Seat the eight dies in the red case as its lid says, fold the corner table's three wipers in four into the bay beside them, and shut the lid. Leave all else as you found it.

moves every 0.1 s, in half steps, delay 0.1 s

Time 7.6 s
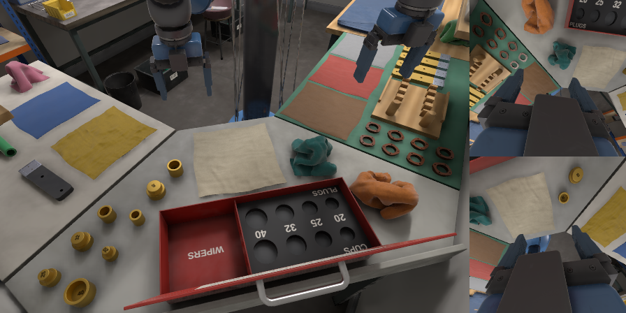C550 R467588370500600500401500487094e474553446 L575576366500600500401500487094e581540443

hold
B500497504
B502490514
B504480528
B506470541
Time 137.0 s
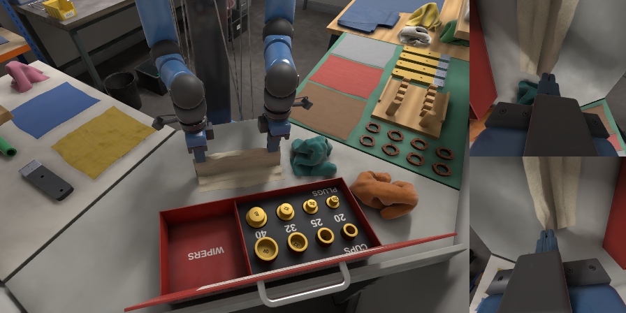C550 R470637360501600498519498402002e441598434 L522637368500600498481502598002e530590449

R509448461493500499500 L509448461492500497500
R509450461490500498500 L508450462492500497500
R506458469 L507458468493500499500
R503470477496500499500 L506470477
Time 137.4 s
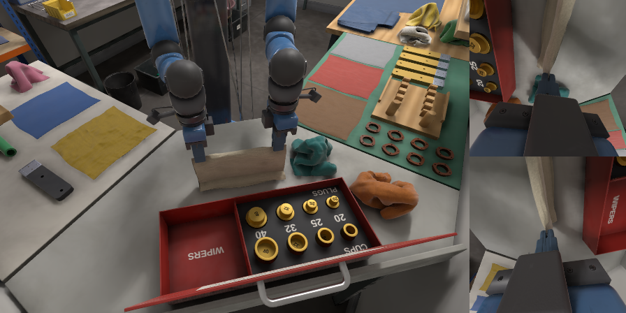C550 R471626351502600492519491402002e444595427 L524626360502600492481508598002e529586443

R502484487 L502484490497500500500
hold
hold
L500500500
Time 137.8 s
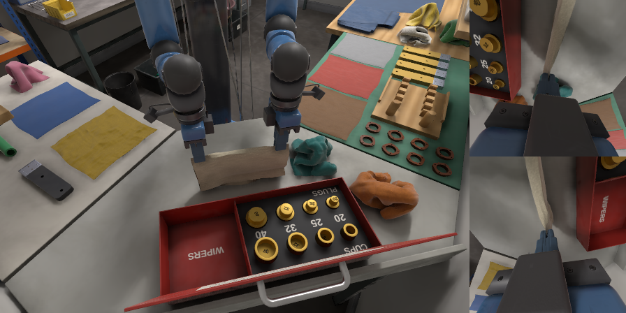C550 R472623349502600491519490402002e445594424 L524623358502600490481510598002e530585441

hold
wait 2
R497504511 L497504511
R495510524501500501500 L495510524503500500500
R493516532 L494514531504500501500
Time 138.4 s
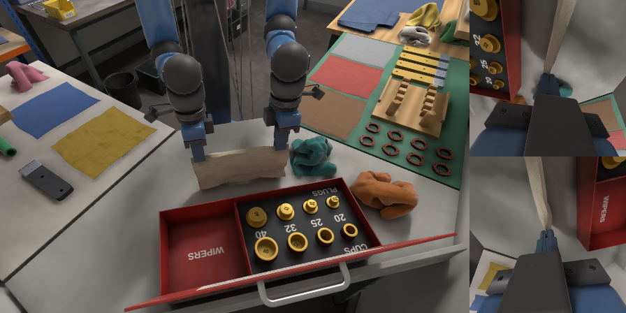C550 R471624350502600491519490402002e444594425 L524624358502600490481510598002e530585441

R493518535503500503500 L493518535504500501500
R494522534504500501500 L493522535
R494524531 L494526534503500500500
R494526531503500500500 L495526530504500501500
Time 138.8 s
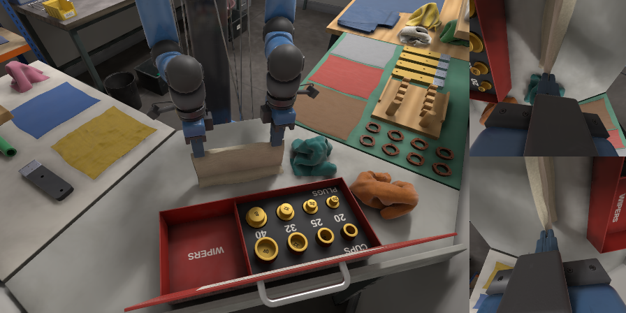C550 R470628357501600493519493402002e443597431 L523628366501600493481507598002e529589447

R494528531 L494528528
R494528528501502501500 L494528528503500500500
R494528528503502500500 L494528528
R494528528503500500500 L494528528503500500500
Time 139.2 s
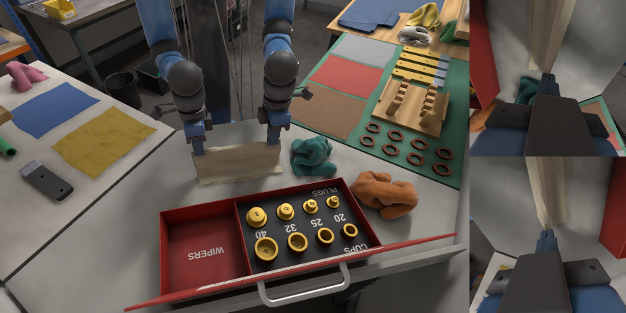C550 R469634363501600494518494402002e440599438 L522634372501600495481505598002e530592453

R494528528 L494528528
R494530528503500500500 L494528528503500500500
R494530528504500501500 L495528530
R494528528 L494528528501500501500
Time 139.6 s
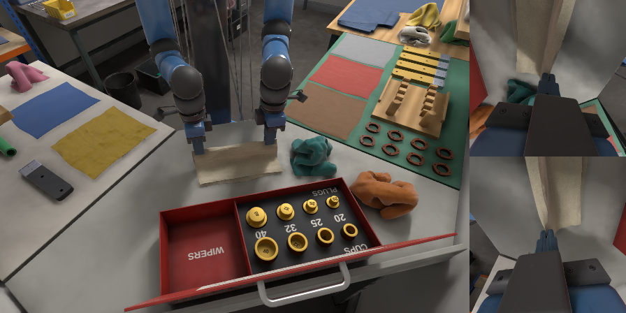C550 R468641370501600496518496402002e438600444 L520640379501600497481503598002e530595458

R495528530 L494530528
R494528528503500500500 L494528528503500500500
R494528528 L494528528
R495524524 L495524524503500500500
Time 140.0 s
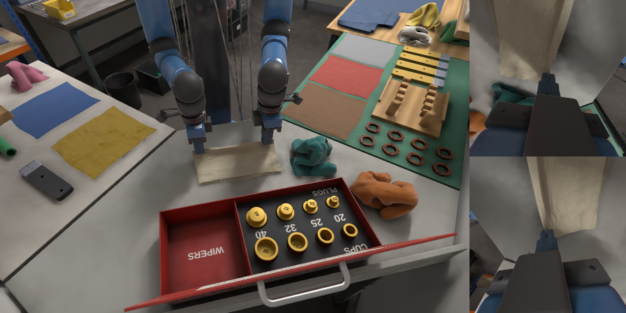C550 R466647376500600498518498402002e436601450 L519647385500600498481502598002e530597464

R496520521501500501500 L496520521
R497510511 L498512513501500501500
R500504503
hold
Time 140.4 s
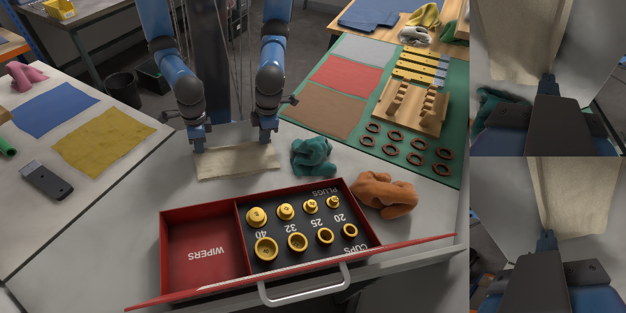C550 R466651380499600499518499402002e434602454 L518651389500600500481500598002e530598468

R500500500
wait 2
R500498500500500500538 L500498500500500500538
hold
R500500500
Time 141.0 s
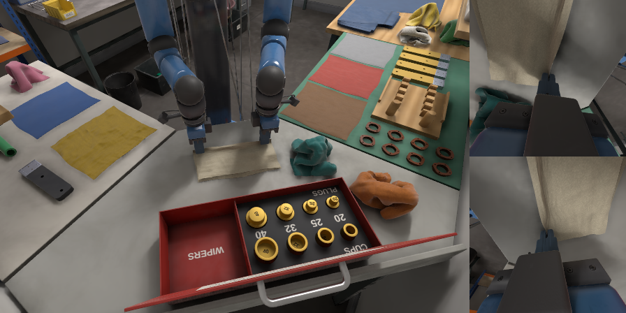C550 R466652380499600499518499402002e434602453 L518651389500600500481500598002e530598468

hold
hold
hold
hold
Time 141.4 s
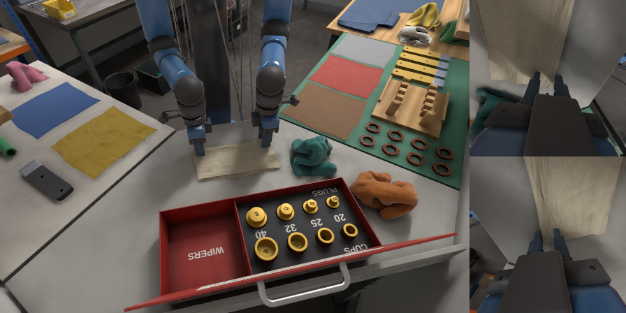C550 R466652380499600499518500402033e434602453 L518651389500600500481500598038e530598468

hold
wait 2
R500484500 L500494500
R500468500501500499500 L500486500
R504452499501508499500 L500476500
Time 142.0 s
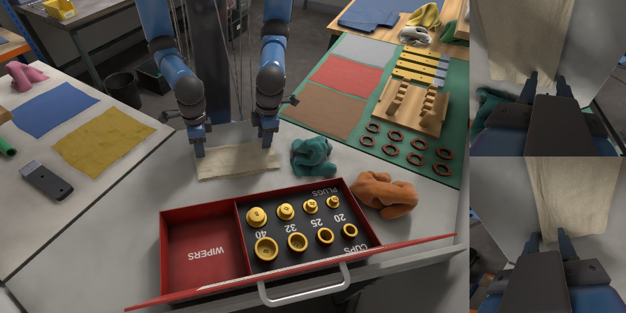C550 R466650380499600499518499402040e434602453 L518651389500600500481500598040e530598468

R509446497501516499500 L499468501
R513456496501524499500 L500458500
R514472495500532500500 L504450499499500499530
R517484495500534500500 L513444496493500499500
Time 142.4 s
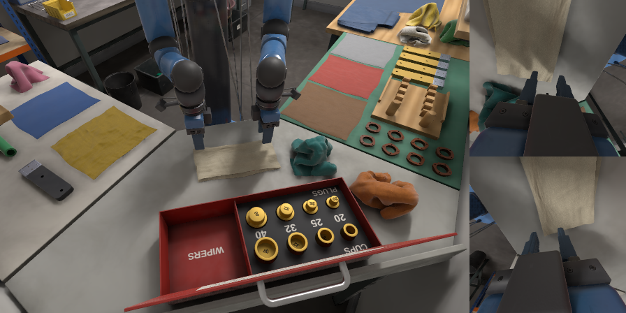C550 R467640380501600500507500400040e436601450 L518644389500600500481500598040e530598467

R518490493499534499500 L521444496489500497500
R517492495499534499500 L527446496486500497500
R517494495500536500500 L530446493484502498500
R520496495500536500500 L534448492484502498500
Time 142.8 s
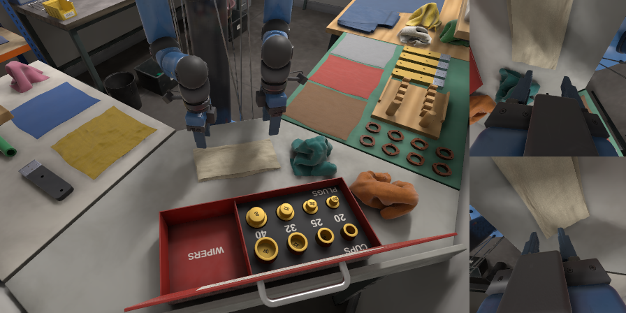C550 R471637378501600499481499402040e437601448 L523632388501600492481508598067e531598468

R521496493500534500500 L537452492484500498500
R523496495501534499500 L543458489487500498500
R521498496501534499500 L547464485490500501500
R521500496500534500500 L551472484493500504500
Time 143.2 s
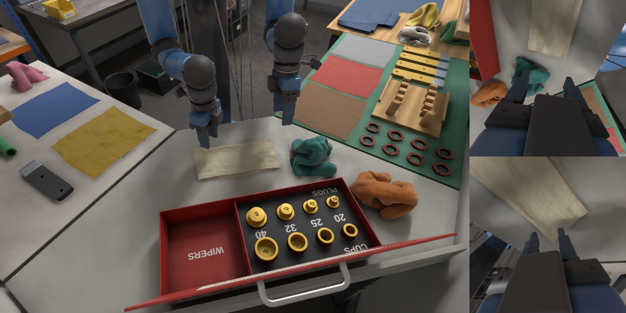C550 R476637377501600499455500411040e439600445 L531621386502598481482520596070e533599469

R523502495500534500500 L554480484496502504500
R526502495501534501500 L557484484497502506500
R526502495503534500500 L557488484497502506500
R524502496501534499500 L555490482499502504500
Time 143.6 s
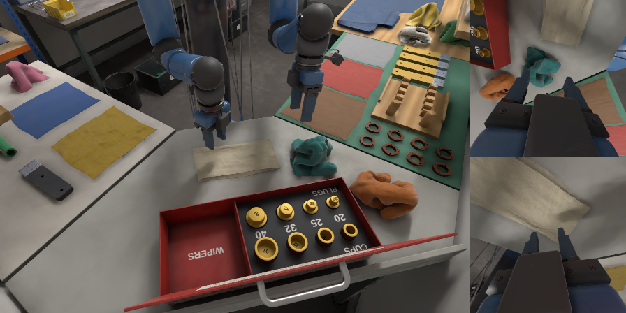C550 R481637376500600500433500425040e442600442 L543616382498597477482523596070e537597466

R524502496500534500500 L555490482499500504500
R524502496500536500500 L557488484497500506500
R524504496500536500500 L557488484497502506500
R524504496500534500500 L554488484497502506500
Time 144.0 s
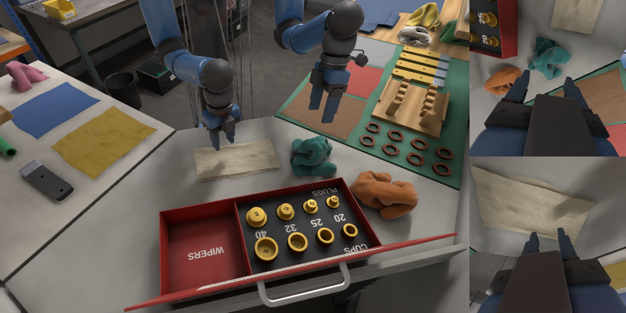C550 R486638375500600501416501446040e444599440 L555614378494597475482523596070e542595461

R524502496500534500500 L548490486499500504500
R524502496500532500500 L540492489500500503500
R521502496500528500500 L533492490500502503500
R514502497499520499500 L524494493
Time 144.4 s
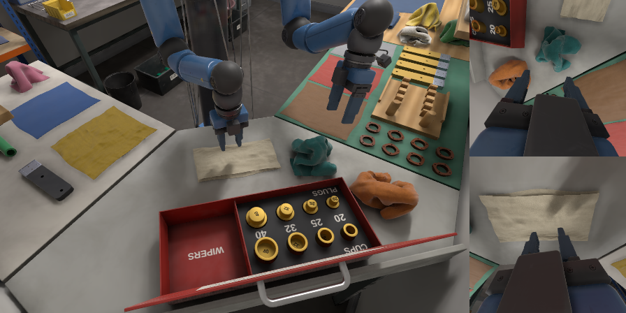C550 R492638374500600501405500470040e447598437 L566612375490596474482524595070e548593456

R510500499499514499500 L516496496499500501500
R506500500500508500500 L507498499
hold
hold
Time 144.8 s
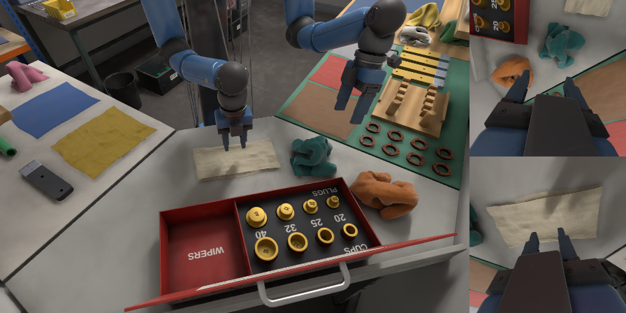C550 R494639373500600500402500481040e448597436 L570611374488596474482524595070e550592455

hold
hold
R500512500
R500526497
R501536496
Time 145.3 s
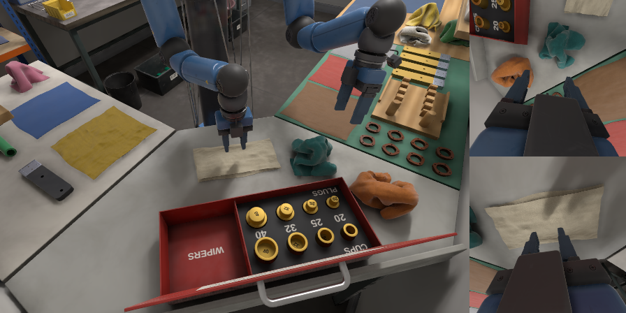C550 R494641373500600500402500481040e448598436 L570611374488596474482524595070e550592455

R501540496
R503538497
R501532499
R501522499
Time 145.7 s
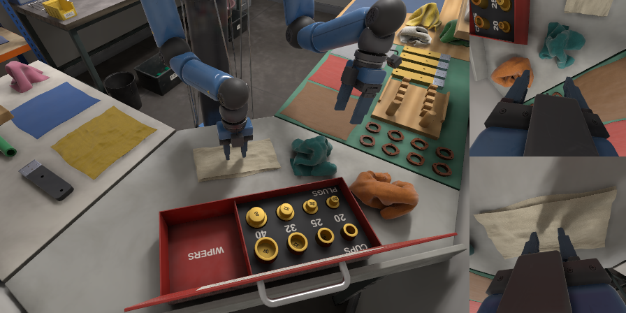C550 R495649372500600500402500481040e448598437 L570611374488596474482524595070e550592455

R500512500
R500508500
R500510500
hold
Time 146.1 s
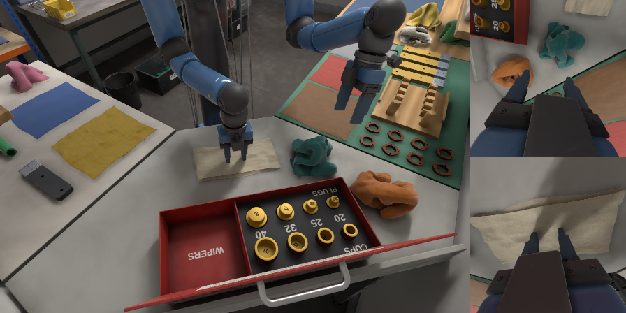C550 R495652372500600500402500481040e448598437 L570611374488596474482524595070e550592455

hold
hold
hold
R500500500500500500493
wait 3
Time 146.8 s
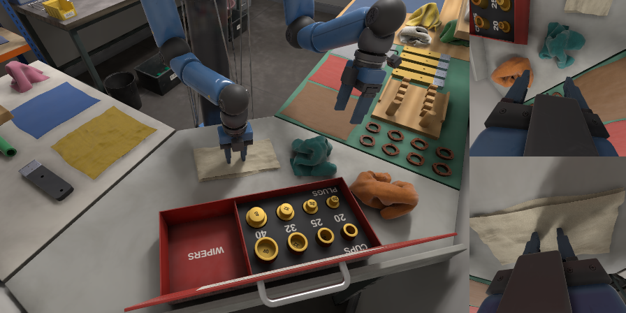C550 R495653372500600500402500481033e448598437 L570611374488596474482524595070e550592455

R500500500500500500495
hold
R500500500500500500494
hold
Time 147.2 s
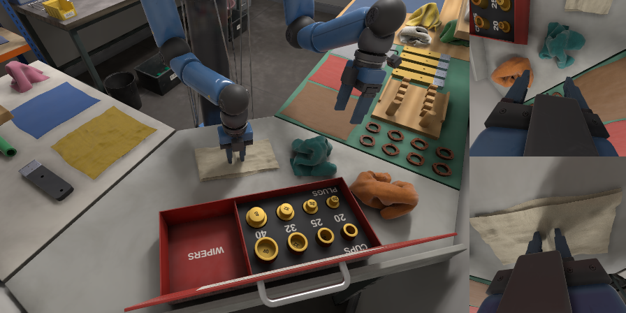C550 R495653372500600500402500481023e448598437 L570611374488596474482524595070e550592455

hold
hold
R500500500500500500494
hold
hold
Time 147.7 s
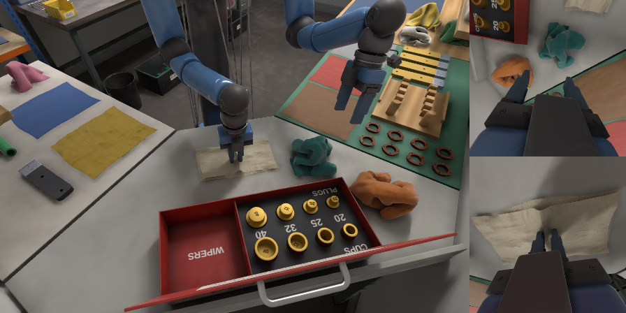C550 R495653372500600500402500481017e448598437 L570611374488596474482524595070e550592455

hold
R499500501500500500494
hold
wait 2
R500502500500500500497
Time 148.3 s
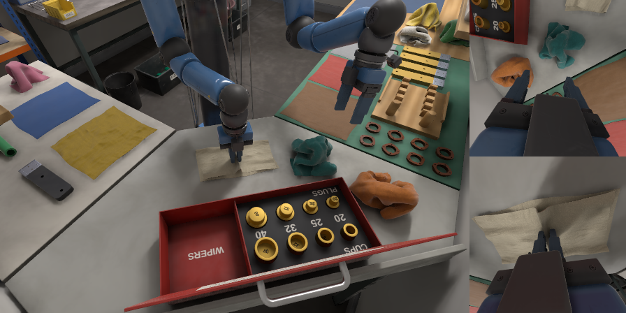C550 R495653372500600500402500481011e448598437 L570611374488596474482524595070e550592455

hold
R500500500
R500500500500500500495
hold
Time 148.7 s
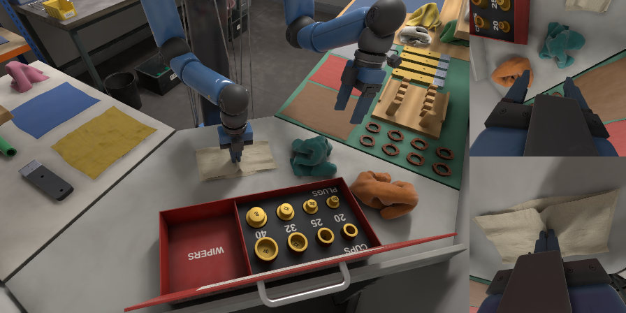C550 R495653372500600500402500481005e448598437 L570611374488596474482524595070e550592455

hold
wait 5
R500492500
R500484500500502500500
R500480500
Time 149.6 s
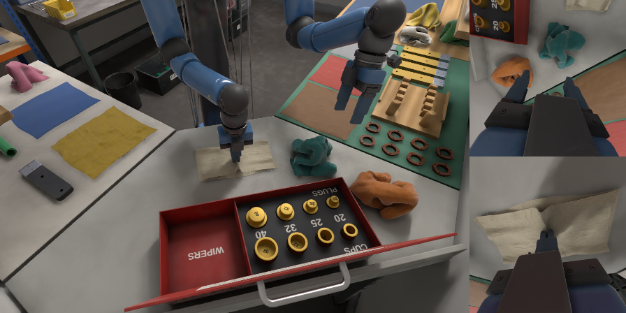C550 R495652372500600500402500481002e448598437 L570611374488596474482524595070e550592455

R500478500
R501478499
R500482500
R500490500
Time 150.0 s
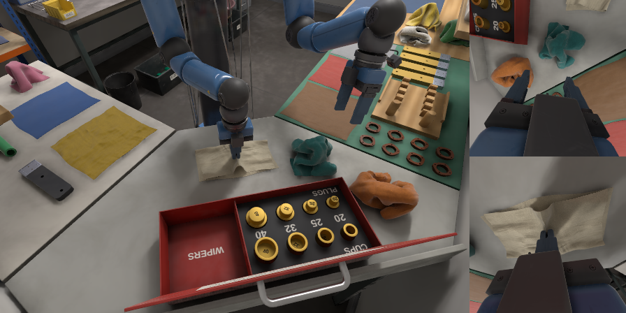C550 R495648372500600500402500482002e448597436 L570611374488596474482524595070e550592455

hold
hold
hold
R501506501
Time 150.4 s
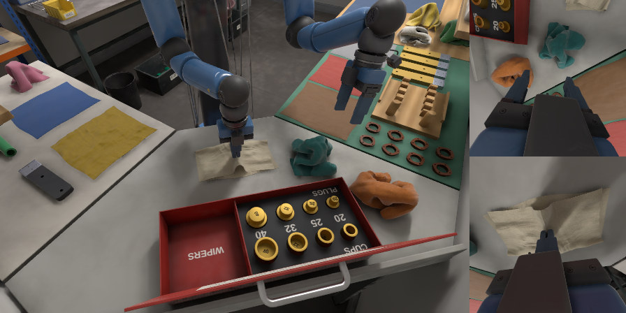C550 R495647372500600500402500482002e448597436 L570611374488596474482524595070e550592455

R501514501
R499520501
R500520500
R500518500
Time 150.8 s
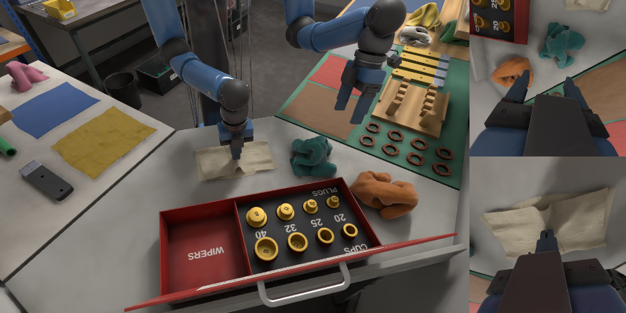C550 R495650372500600500402500482002e448598436 L570611374488596474482524595070e550592455

R500516500
R500510500
hold
hold
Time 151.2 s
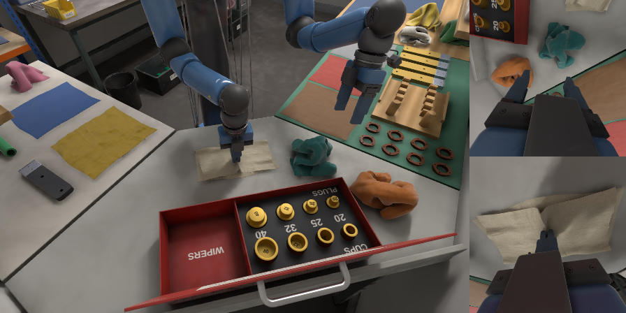C550 R495653372500600500402500482002e448598437 L570611374488596474482524595070e550592455

R500500500500500500510
hold
hold
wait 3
R499500501500500500508
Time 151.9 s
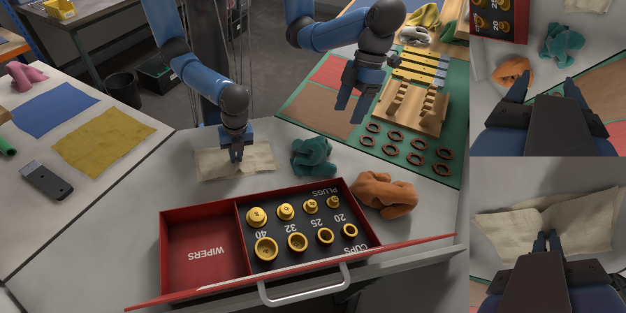C550 R495653372500600500402500482012e448598437 L570611374488596474482524595070e550592455

hold
R500500500500500500508
hold
R500500500500500500508
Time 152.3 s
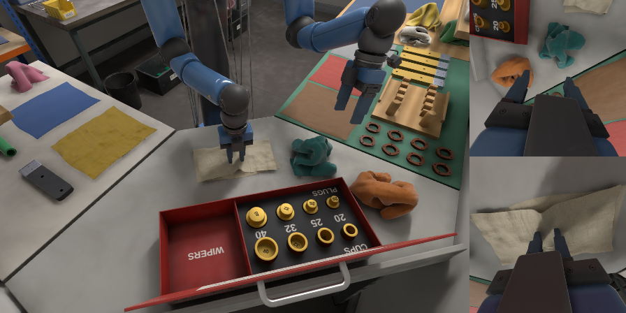C550 R495653372500600500402500482028e448598437 L570611374488596474482524595070e550592455

hold
R500500500500500500506
hold
hold
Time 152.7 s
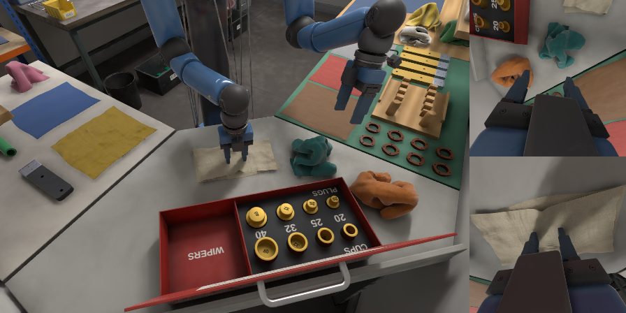C550 R495653372500600500402500482042e448598437 L570611374488596474482524595070e550592455

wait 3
R500486500 L493500501500500500460
R499472501499500499490 L483502505501500499460
R497468503497504500486 L472506508500500497460
R494470503500508500500 L463508511501498496500
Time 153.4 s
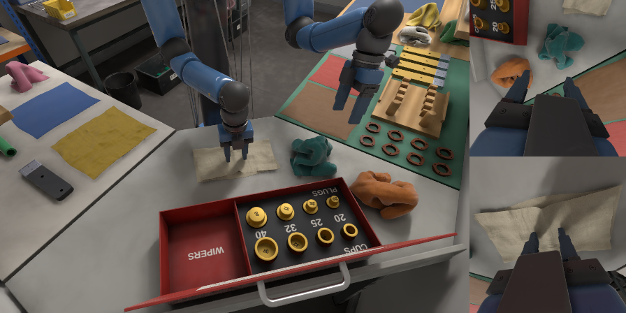C550 R495650372500600500402500482042e448598437 L568611374489596474482524596070e549592455

R490478504500516500500 L453510515503498494463
R486488503500524500500 L442510518503500494500
R480496505501528501500 L438512519503498494500
R477498505500532500500 L438514519503498494500
